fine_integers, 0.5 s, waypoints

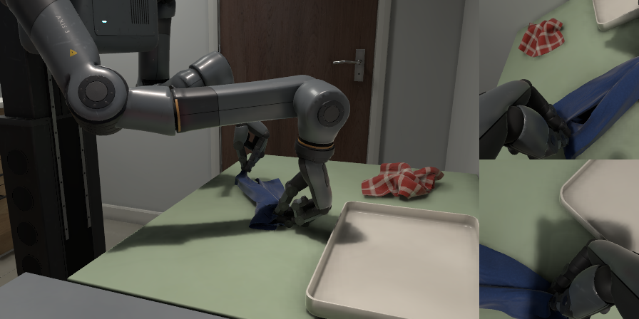R 503 -81 19, -71 1 -70, 69 16 -70, 0, tips 15 38 124, 24 49 125, 6 48 125, -14 43 56. L 366 87 55, -13 -7 -99, -85 -50 15, 0, tips 16 -43 123, 24 -49 125, 6 -45 124, -14 -43 56. Base. Camera 715 -835 333, -36 90 -26, 93 37 0
50278,-8109,1939,-15871,-18662,6595,0,1511,3845,12396,2366,4929,12457,560,4834,12491,-1357,4292,5620,36591,8667,5529,26127,-15013,-1204,0,1596,-4336,12250,2368,-4948,12463,560,-4476,12359,-1355,-4274,5621,0,0,0

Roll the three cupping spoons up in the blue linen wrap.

50309,-8053,1882,-15866,-18656,6599,0,2223,7792,10268,2191,2915,11440,560,2950,11245,-1342,4251,5641,39951,10587,6335,23272,-16060,-2862,0,2267,-7743,10295,2168,-2948,11461,560,-2947,11298,-1342,-4255,5627,-5,0,-1
